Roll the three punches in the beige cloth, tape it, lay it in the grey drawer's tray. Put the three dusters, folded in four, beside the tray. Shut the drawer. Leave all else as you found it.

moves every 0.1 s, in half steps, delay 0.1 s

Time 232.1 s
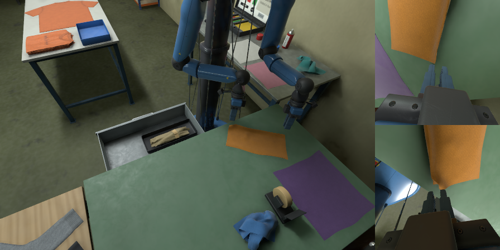C551 R565698422495597474482474405014e495642472 L634698409495596474517526595014e617646502

R513492456515472501508 L482494511515474501508
R512496451512472502500 L479496512512472502500
R512496451510472501504 L480496510512470502504
R512496451510470501500 L480496510512470502500
R513496449510470501505 L478496509512472502504
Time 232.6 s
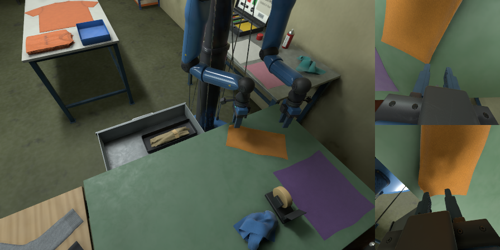C551 R568696409500599487507487401031e507645471 L629696411500599487492513599031e617645498

R513496449510470501500 L478496509510472501500
R510494451510470501504 L480496510510472501505
R512494451510472501500 L480496510512470502500
R513496454510472501500 L478496509512470502500
R515500463508470503500 L475500504508470503500
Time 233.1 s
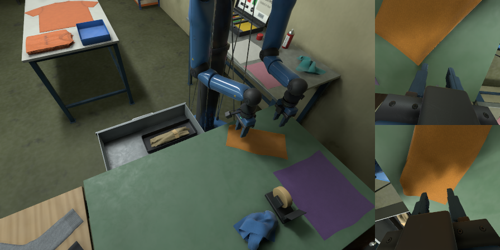C551 R571695396501600497535497406040e519646460 L623695414501600498464503593040e617645495

R520504473504470501500 L475504500504470501500
R523506480500470500500 L473508497502470501500
R523508487500468500500 L472510495500470500500
R523508487500468500500 L471510492500470500500
R523510487500468500500 L471508492500468500500
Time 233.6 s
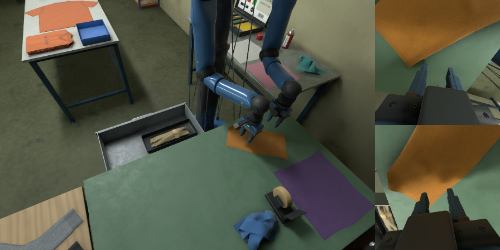C551 R577696389500600501561500421040e526645451 L616697414501600500439500579040e616645493

R524510485498470499500 L471510492499468502500
R524510485498470499500 L473510493499470502500
R523508487500468500500 L473510493500470500500
R523508487500468500500 L471510492500468500500
R526508486500470500500 L470508494500468500500
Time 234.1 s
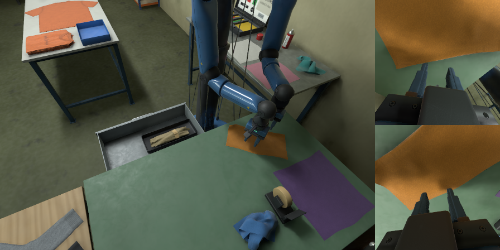C551 R583699385500600500582500442040e531644446 L608699412500600501418500558040e615644491

R523510487500470500500 L472508495500470500500
R523510487500468500500 L473510493498470499500
R523510487501470498500 L473510493500470500500
R519506487499476497500 L477508494500474500500
R513504492498482499500 L485504495499482502500
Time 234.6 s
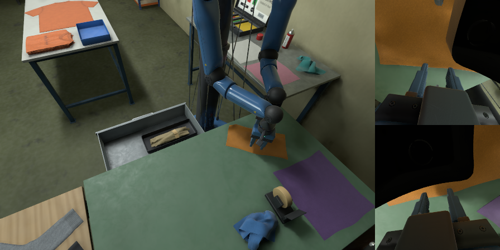C551 R590702381500600501595500468040e536642441 L601702410501600501405500532040e613644489

R508502496 L492502497499492502500
hold
hold
hold
R498506499 L498506499
R498514499 L498514499
